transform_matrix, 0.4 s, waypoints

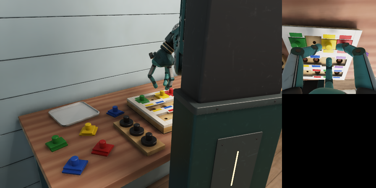R 358 -21 86, 0 0 -100, -20 -98 0, 43, tips 0 -30 152, 26 15 153, -26 15 152. Base. Camera -502 312 411, 90 -24 -37, -26 -97 0
matrix: 0.979 -0.204 -0.001 0.358 -0.204 -0.979 -0.002 -0.021 -0.001 0.002 -1.000 0.086; gripper: 0.043; thumb: 0.000 -0.030 0.152; index: 0.026 0.015 0.153; middle: -0.026 0.015 0.152
base: 0.000 0.000 0.000

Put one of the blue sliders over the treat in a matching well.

matrix: 0.977 -0.213 0.006 0.358 -0.213 -0.977 0.001 -0.021 0.006 -0.003 -1.000 0.103; gripper: 0.044; thumb: 0.000 -0.029 0.152; index: 0.025 0.015 0.152
base: 0.000 0.000 -0.001
